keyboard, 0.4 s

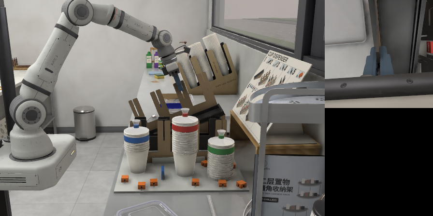R 75 328 1522, 36 93 -1, 0 -1 -100, 4. Camera 573, 0 26 96, 100 1 0

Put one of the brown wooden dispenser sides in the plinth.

> f5 l1 x4
